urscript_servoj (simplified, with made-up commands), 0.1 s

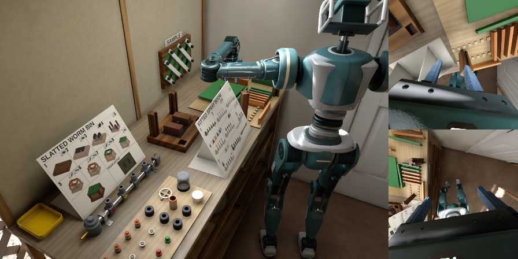R joints 143 25 -112 87 -43 97 -124, 404 -103 1332, 0 0 -100, 0 -100 0, 110. L joints 88 101 -83 124 -81 99 55, 269 425 1081, -12 -7 -99, 52 -85 -1, 52. Torso joints 485. Base. Camera -1196 510 1835, 80 7 -59, 7 -100 -1
right: servoj([2.5026, 0.4308, -1.9472, 1.5265, -0.7524, 1.6956, -2.1572])
right: rq_move(0)
left: servoj([1.5436, 1.7606, -1.4508, 2.1595, -1.4053, 1.7304, 0.9647])
left: rq_move(135)
set_torso([0.485])
set_base([0.000, 0.000, 0.0000])

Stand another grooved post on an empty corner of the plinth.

left: servoj([1.5290, 1.6988, -1.4274, 2.2708, -1.3584, 1.7292, 1.0407])
set_base([0.000, 0.000, -0.0001])
